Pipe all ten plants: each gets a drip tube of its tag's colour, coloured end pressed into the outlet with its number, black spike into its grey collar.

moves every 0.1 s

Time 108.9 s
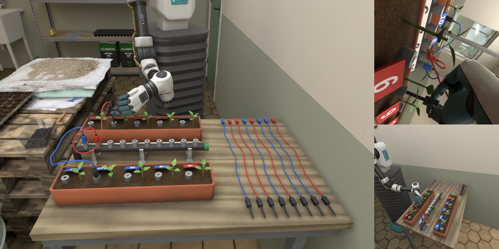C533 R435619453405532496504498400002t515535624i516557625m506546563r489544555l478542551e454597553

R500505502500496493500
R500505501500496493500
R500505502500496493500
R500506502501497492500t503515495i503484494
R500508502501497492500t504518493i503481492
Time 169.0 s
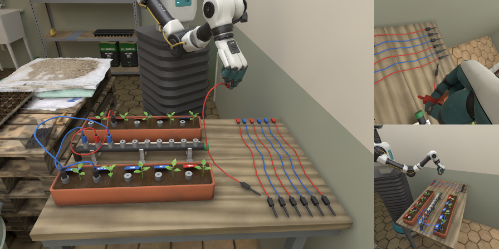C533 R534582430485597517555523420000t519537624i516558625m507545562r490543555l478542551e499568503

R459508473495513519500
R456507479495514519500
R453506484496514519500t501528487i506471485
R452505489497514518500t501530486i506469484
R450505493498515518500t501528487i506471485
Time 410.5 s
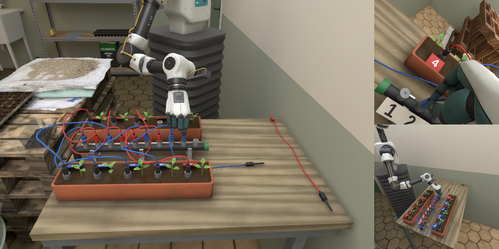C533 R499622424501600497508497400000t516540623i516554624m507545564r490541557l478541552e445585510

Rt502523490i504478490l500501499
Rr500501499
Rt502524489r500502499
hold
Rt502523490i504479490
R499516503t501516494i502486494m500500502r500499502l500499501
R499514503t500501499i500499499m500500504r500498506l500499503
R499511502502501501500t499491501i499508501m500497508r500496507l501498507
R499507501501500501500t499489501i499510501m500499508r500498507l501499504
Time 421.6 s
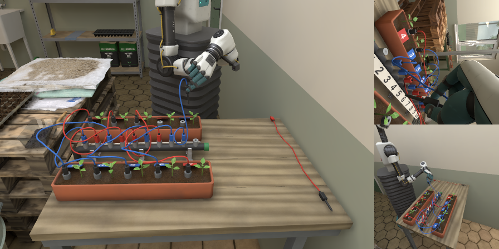C533 R504595453430571490498484401002t518534624i516556625m506545562r490543556l478542551e485599527

hold
hold
hold
hold
R500504501501501501500
R499510501503503503500
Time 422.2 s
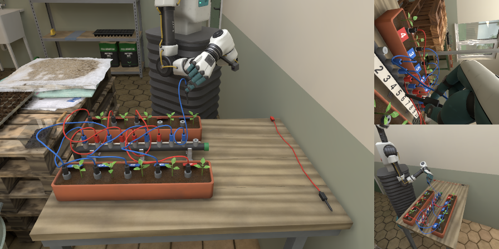C533 R504596453430571491498485401002t518534624i516556625m506545562r490543556l478542551e484599527

R498519502505505505500
R497526502507507506500
R497531502507507506500
R497531501506507506500t500515495
R498525502504505504500
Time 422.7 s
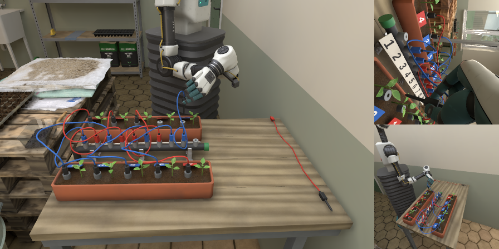C533 R501609454423564506488495401002t518534624i516556625m506545562r490543556l478542551e485599526

R499516502503502502500
R500509501
R501504501
R501501501
hold
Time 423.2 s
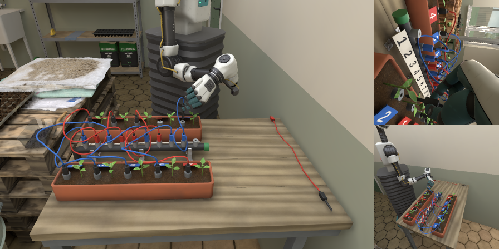C533 R501615454422562509486497401002t517534624i516556625m506545562r490543556l478542551e485599526

hold
hold
R499501499502500499500
R499504498504500499500
R499506499
R500505500
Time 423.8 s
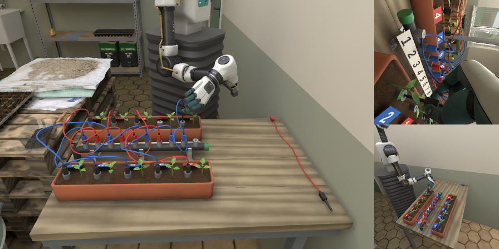C533 R501617454423562512486501401002t517534624i516556625m506545562r490543556l478542551e485599525

R500503501
hold
hold
hold
R501502501500499500500
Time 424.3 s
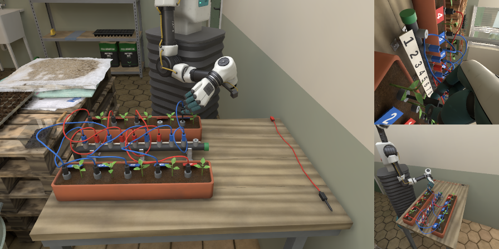C533 R501618454423562511486501401002t517534624i516556625m506545562r490543556l478542551e484599525

R501505501500497500500
R501507502500497500500
R501506501500496500500
R501506501500496500500
R500507502500496500500t501517494i503483493
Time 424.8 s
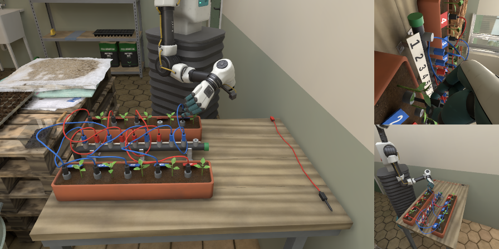C533 R501621454422562506492501400002t515534624i516557625m506545562r490543556l478542551e483599528

R500509502500497500500t503520493i504480492
R500510501500497500500t504523491i504477489
Rt505526489i505474487
Rt506529487i505471485
R500504500t507532485i505469483
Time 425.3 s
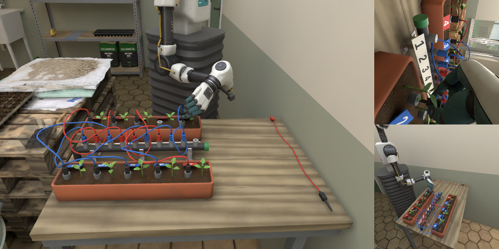C533 R501623454422562503496500400001t512534624i516556625m506545563r490543556l478542551e482599530

Rt508532485
hold
Rt509532485
R501502500501500499500t505517494i503484493
R501499500500501498500t499500500i500499500
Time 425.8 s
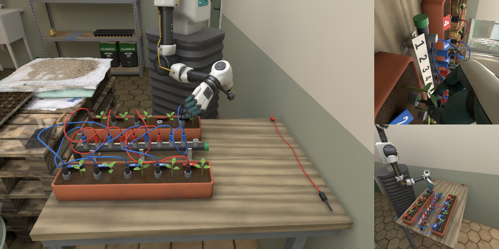C533 R501623454423563503496500400002t512534624i516556625m506545563r490543556l478542551e481599530

R500498499498502493500t500498500i500502500
R499497500497504486500t500497500i499504500
R497496501497505480500
R496494501496506475500
R495492501495506473500i500501500
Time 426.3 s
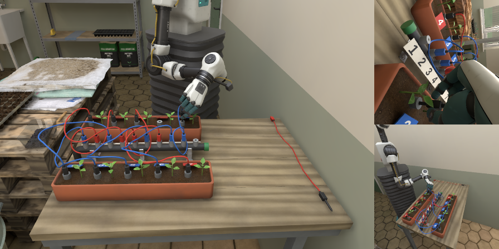C533 R500623454447584504488497401007t512530624i516560625m506545563r490543556l478542551e473598528

R495490502495506472500
R495489502495506472500
R495487501496506473500
R496488501496505476500t501501500i499502500m500498503r500498503l500498504
R497490501497504480500t502501500m500499503r500497504l500499503
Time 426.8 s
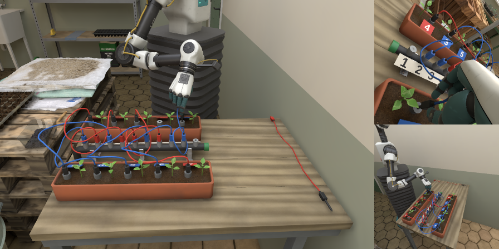C533 R499618454491600500477498403007t512531624i516561625m506544564r490542558l478541553e442585519

R499494502498503485500
R501496502500502493500i500501500m500500506r500498503l501500502
Rr500500502
Rt501500500r500500502l501498503
Rm500500502r500500502l501498503
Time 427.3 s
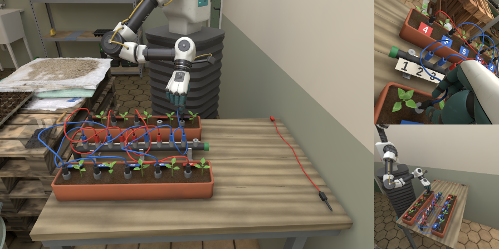C533 R499617455500600500475500403007t514531624i516562625m506544570r490540562l479539556e431573511

Rm500500502r500500502
Rm500500502r500500502l500500502
R502500500m500500502r500500502
Rm500500502
Rm500500502r500501502l500500501
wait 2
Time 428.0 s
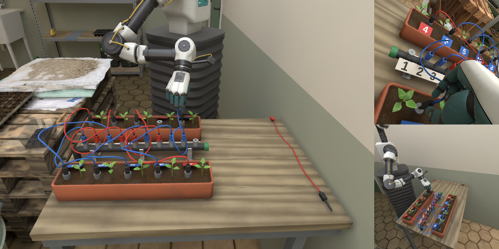C533 R499617455500600500475500403007t515531624i516562625m506543574r490540566l478539559e431574511

R501499501t500503500i500496500
R500498501
Ri500496500
Rt500503500i500496500
R502500500
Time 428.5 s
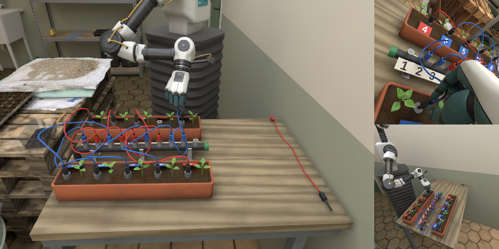C533 R498617455500600500475500403002t515534624i516558625m506543574r490540566l478539559e430572510

Rt500503500
R502501500t500499500
R502503501t501508497i502490496m500500499r500500499l501501499
R502506501t502517494i503481492m500500497r500500497l501501498
R503509502t501511497i502488496l501500497
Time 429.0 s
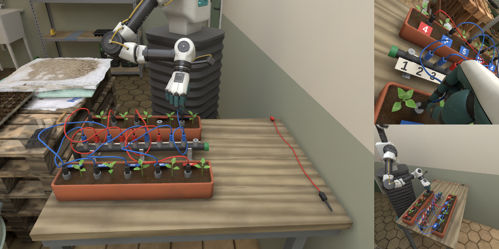C533 R498618455500600499475499403000t515538623i517553624m506543573r490540565l479539558e431574512

R502513502t501510497i502490496m500500497r500500497l500500497
R501517502t501511497i502488496m500500497r500500497
R501521502t501512496i502487495m500500497
R501517502t502513495i503486494r500501498l500501499
R501512503t502515494i503484493m500500498r500501498l500501499
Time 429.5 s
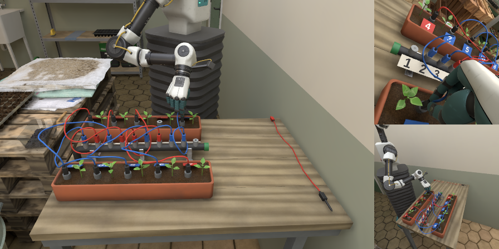C533 R498622455500600499475499403000t515539623i517553625m507544569r490541561l479540555e434579517

R501511503t502516494i503483493l500501499
Ri502482492m500501498r500501498l500501499
Rt502517493m500501498l500500499
Rt501518493i502481491r500501498l501500498
Rt502520492i502480490m500500498
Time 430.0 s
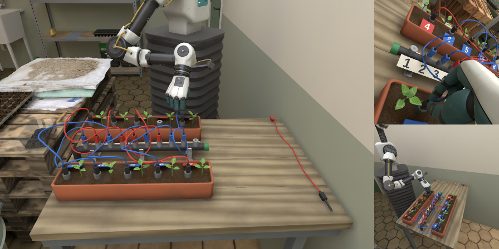C533 R498622455500600498475498403000t516540623i518552625m507545566r490542558l479541553e434579518

Rr500501498l500501499
R501510503t502513495i502487494m500500501r500500501l500500501
R500509503502501500500t501500499i500501499m500501504r500498505l500500503
R500506502501501500500t500491501i498510501m500500505r500497505l501498506
R500502501t500489501i498512501m500500506r500499506
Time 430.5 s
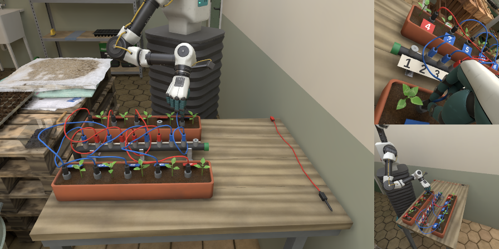C533 R499622455500600498475498403000t514536623i517554624m507545569r490540562l479540557e434579518

R500496500t501489502i497513502m500499505r500500504l500499504
R500487500499500500500i497510501m500500502r500500502
R502477501498498501500t500499501i499502500m500500502r500500501
R504472503499497503500i500498500m500499501r500500501
R506471503500496504500t500502500
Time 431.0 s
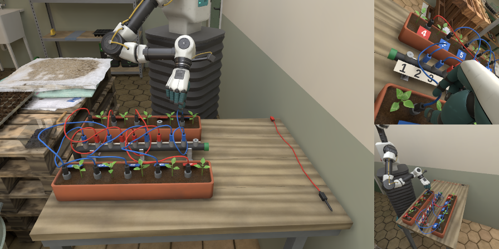C533 R498613455498600497477496403011t515529625i515565626m507544574r490540566l478539559e431574512

R508474502500496504500
R507482502500496504500
R506489503500497503500
R505494502500498502500
hold
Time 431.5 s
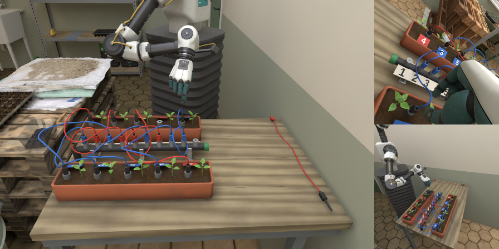C533 R500606456494600496483495402009t515529625i515564626m507543574r490540566l478539559e433575509

R502500501
hold
hold
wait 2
R503499501
hold
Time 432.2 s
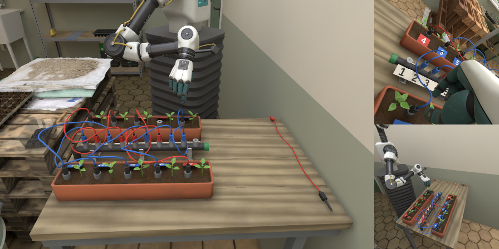C533 R500607456493600496483495402009t515529625i515564626m507543574r490540566l478539559e434575510

R503499501
R503499501
hold
hold
B503497496
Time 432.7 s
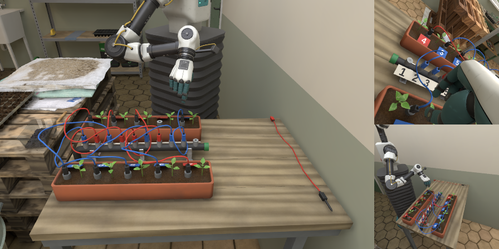C533 R501607456493600496483495402009t515529625i515564626m507543574r490540566l478539559e434576510

B512489487
B523478475
B529472468
B526475471
B517484482
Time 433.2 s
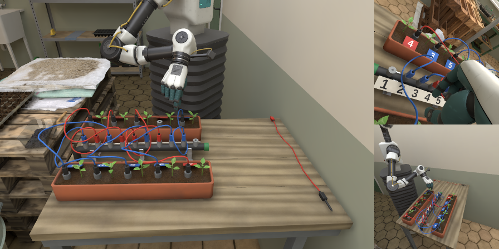C533 R493607441493600498475496403009t515529625i515564626m507543574r490540566l478539559e432576502

hold
hold
hold
hold
hold
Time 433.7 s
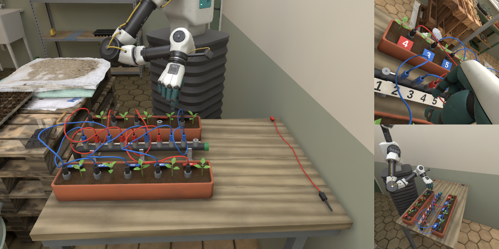C533 R492606443493600497474495404009t515529625i515564626m507543574r490540566l478539559e431577502

hold
hold
hold
hold
hold
